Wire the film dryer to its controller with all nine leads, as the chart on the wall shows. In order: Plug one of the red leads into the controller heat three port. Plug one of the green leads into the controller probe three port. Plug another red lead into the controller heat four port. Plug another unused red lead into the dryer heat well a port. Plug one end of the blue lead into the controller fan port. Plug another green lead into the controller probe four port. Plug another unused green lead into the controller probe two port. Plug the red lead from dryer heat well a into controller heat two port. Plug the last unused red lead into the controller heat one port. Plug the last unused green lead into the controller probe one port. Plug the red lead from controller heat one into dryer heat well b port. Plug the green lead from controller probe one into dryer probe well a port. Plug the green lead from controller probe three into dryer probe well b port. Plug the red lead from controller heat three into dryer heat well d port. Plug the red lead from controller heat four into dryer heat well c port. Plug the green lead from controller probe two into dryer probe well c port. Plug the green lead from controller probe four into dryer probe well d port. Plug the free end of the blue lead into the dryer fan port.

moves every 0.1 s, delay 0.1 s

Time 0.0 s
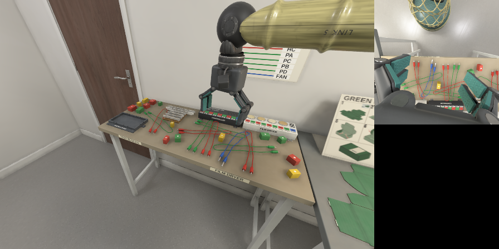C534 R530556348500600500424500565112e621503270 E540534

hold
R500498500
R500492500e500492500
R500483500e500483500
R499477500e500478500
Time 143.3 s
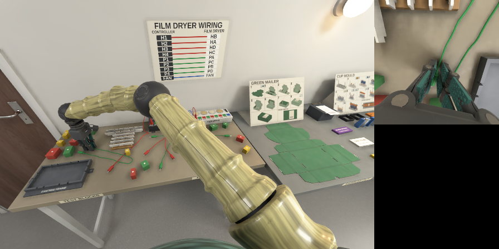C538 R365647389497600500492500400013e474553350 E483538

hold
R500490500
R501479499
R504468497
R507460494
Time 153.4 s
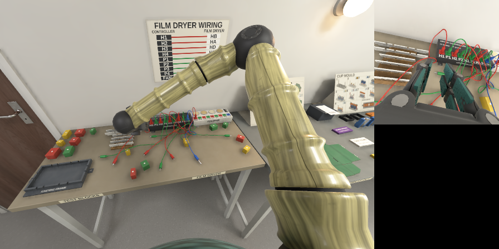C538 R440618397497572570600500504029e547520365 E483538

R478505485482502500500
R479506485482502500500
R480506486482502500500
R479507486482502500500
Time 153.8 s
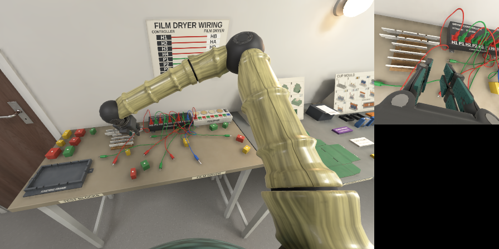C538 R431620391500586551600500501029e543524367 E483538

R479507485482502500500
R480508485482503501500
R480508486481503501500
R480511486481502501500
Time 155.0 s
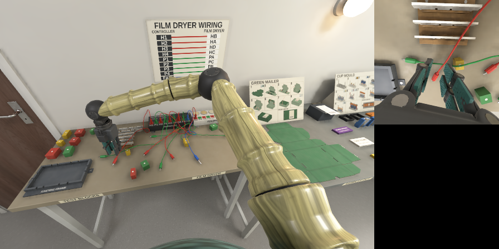C538 R408638374500600497600500493029e524550373 E483538

R499502500
hold
hold
R500499499
hold
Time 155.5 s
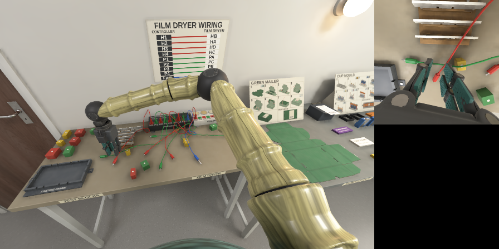C538 R407638374500600497600500493029e524550373 E483538

hold
R500500500
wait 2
R502500497500503500490
R504500494500507500500
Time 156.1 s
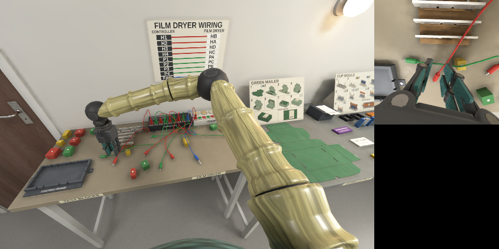C538 R408638374500600497600500491028e524550373 E483538

R505500493500511500500
R505500492500512500500
R505500493499510500500
R504501495499506500500
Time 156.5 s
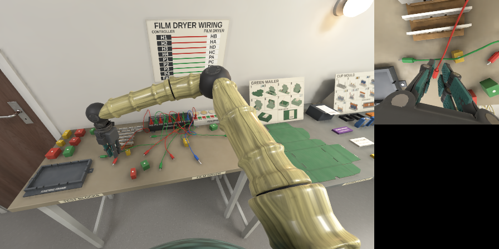C538 R410638371499600497597500476019e526548373 E483538

R502504498500503500500
R500508499
R500512499
R500514499
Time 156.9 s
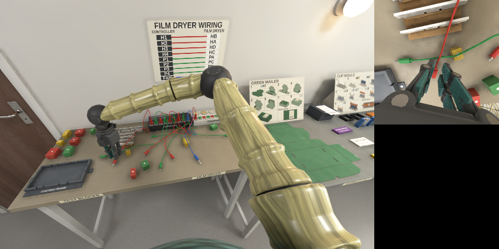C538 R411642370499600497596500473019e526549373 E483538

R500513499
R500510500
R500507500
R500504500
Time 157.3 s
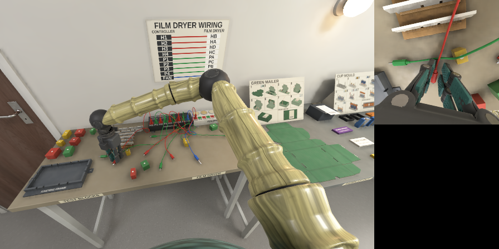C538 R411646370499600497596500473019e525551373 E483538

R500502500
R500501500500500500481
hold
hold
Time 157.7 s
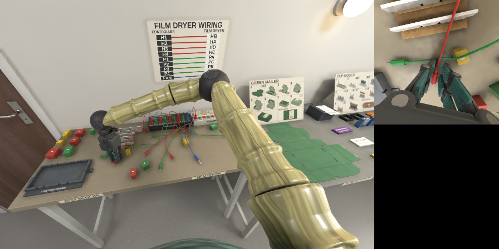C538 R411647370499600497596500473019e525552373 E483538

hold
hold
hold
hold
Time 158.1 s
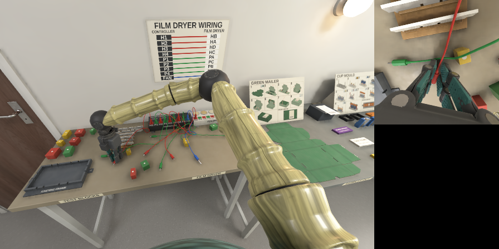C538 R411647370499600497596500473013e525552373 E483538

hold
R500491500
R500480500e503492499
R502468501e507488499
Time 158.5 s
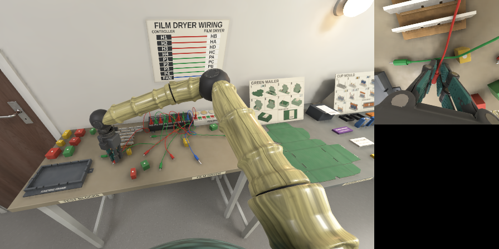C538 R411643370499600497596500473013e526550373 E483538

R506461504
R515457510500499500500
R524457515500497500500
R532461518499495500500
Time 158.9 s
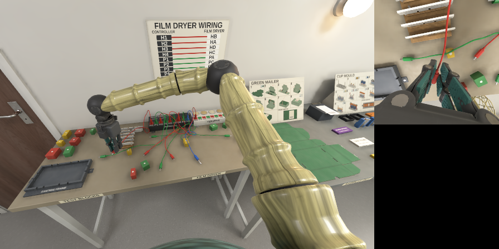C538 R417625374498600497597501475013e535541373 E483538

R538466519500494499500
R543471516500493499500
R545474514500492499500
R547477513502491499500e546493497
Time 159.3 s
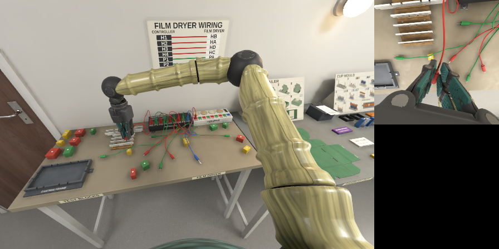C538 R432613380499600497599501484013e549536372 E483538

R549478513505491499500
R550480512509491499500
R550480511514491499500
R550481511519491499500e551483483
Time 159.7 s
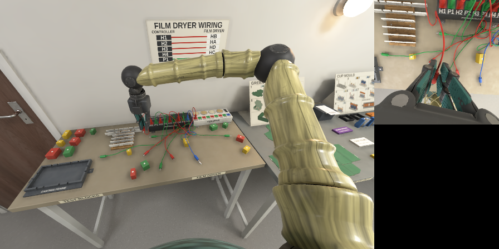C538 R456603386499599510600501499013e575530367 E483538

R550481511522491500500e554486480
R550481511522491501500e556491478
R551481512522491501500
R551482512522491502500
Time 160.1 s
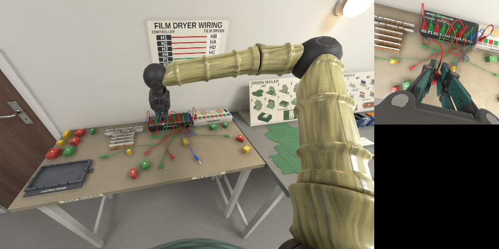C538 R478595391494591541599500513013e600526358 E483538

R551484512522491503500
R550489514522492505500
R549494517522492506500e568535468
R546505523522491506500
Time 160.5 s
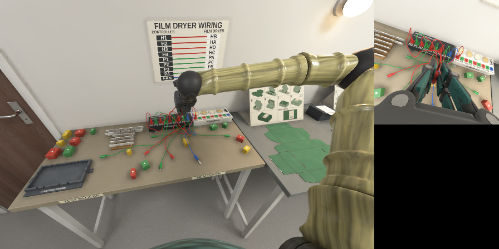C538 R498590397483575564597501525013e622530348 E483538

R541515529522491506500
R535523532521492508500
R530527533521492509500
R526530531520493508500
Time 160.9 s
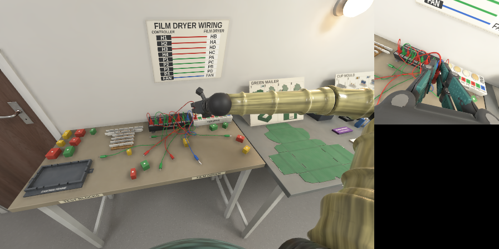C538 R515596409468549581593500537013e646551334 E483538

R523530529518495508500
R520531531517497508500
R520533534515498507500
R521535537511499506500
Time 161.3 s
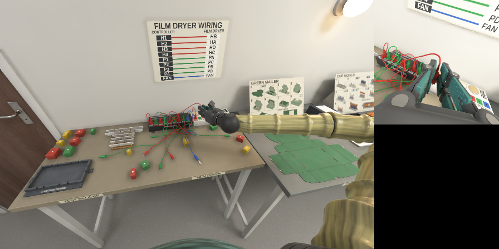C538 R525609422458522588590500543013e656568326 E483538

R519535539507499504500
R513530539504500502500
R506523537
R502517530
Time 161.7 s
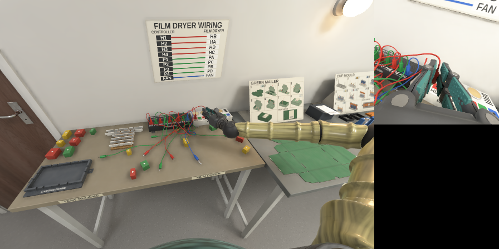C538 R532623440456511589590500544013e654577330 E483538

R500514523
R500511515
R500506508
R499503503
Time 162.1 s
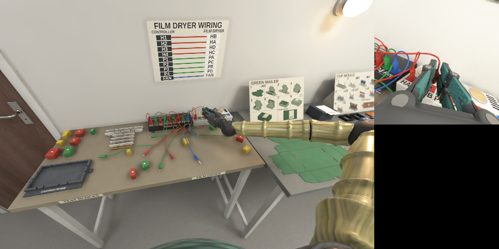C538 R533628447457511589590500544013e651578333 E483538

R499501501
hold
hold
hold
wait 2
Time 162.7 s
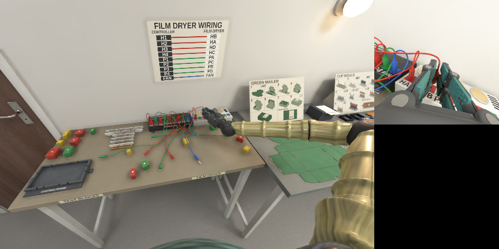C538 R533628448457512589590500544013e651579334 E483538

hold
R499503500
R499506500
R500507500
R500506499
R499506499
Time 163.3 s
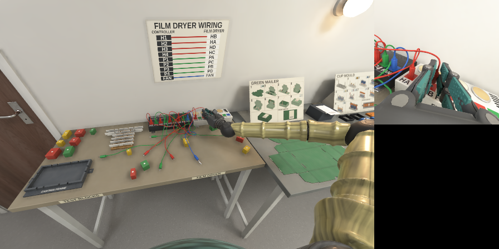C538 R533631448457512589590500544013e650580334 E483538

R499508500
R499508500
R500509500
R500511500
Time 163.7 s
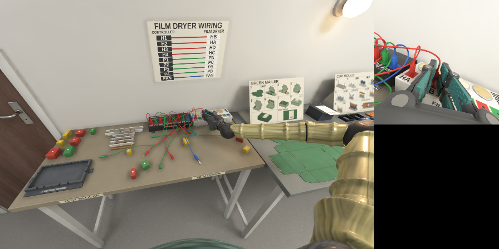C538 R533633448457510590590500544013e650581335 E483538

R500512500
R500510500
R500507500
R499503500
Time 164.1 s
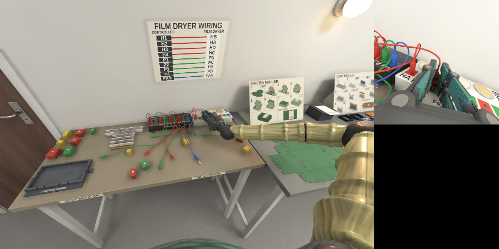C538 R533634448457510590590500544013e650581336 E483538

R499499500
R500498500
hold
hold
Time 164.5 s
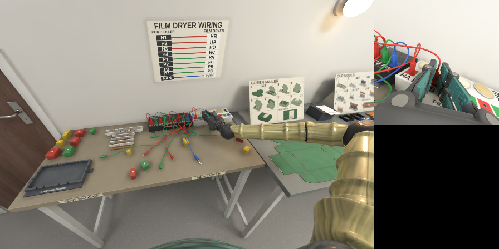C538 R533634448457512589590500544013e650580335 E483538

R499498499500500500510
R499499499500500500505
hold
hold
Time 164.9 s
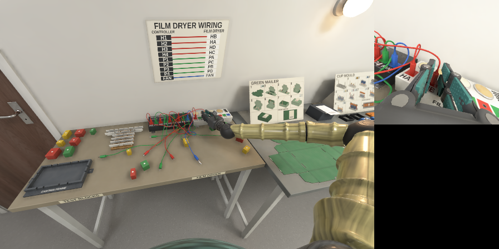C538 R533633448457512589590500544018e650580335 E483538

R501497497
R504492491
R508483484
R510474479
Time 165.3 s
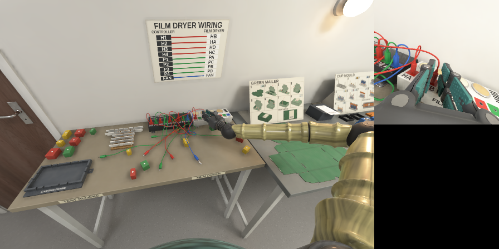C538 R535630444457512589590500544018e653579331 E483538

R509470472498500499500
R508472464494500497500
R499478465490500495500
R485487472486499493500
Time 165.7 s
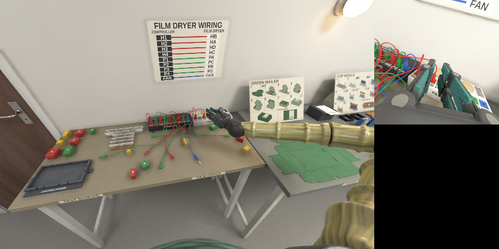C538 R538620432458518589590500543018e659576322 E483538

R474495479484499492500e490479512
R470497482482500491500e484475520
R467498482480500490500
R464498482478500489511
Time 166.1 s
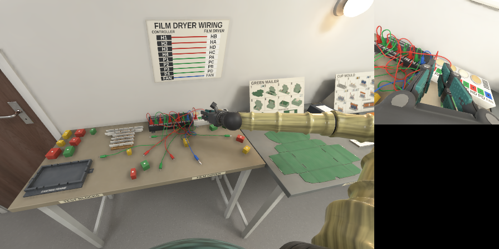C538 R525617422461548579590501544018e654563328 E483538

R460499482476503488500
R457499481475506488500
R458500482474509489500
R461499484475512490500e435461538
